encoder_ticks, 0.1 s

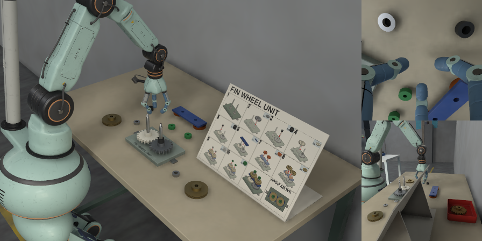R joints -2 19 116 0 37 2, 411 19 906, -1 0 -100, 100 1 -1, 42, tips 0 -29 146, 25 14 146, -25 15 147. Torso joints 254. Base. Camera -530 -1317 1883, 53 66 -54, 78 -62 1
2020,2260,3364,2046,2471,2071,42,0,-29,146,25,14,146,-25,15,147,254,0,0,2048

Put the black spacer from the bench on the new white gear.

1964,2278,3324,2028,2491,2143,41,0,-29,146,25,14,146,-25,14,147,254,0,0,2048
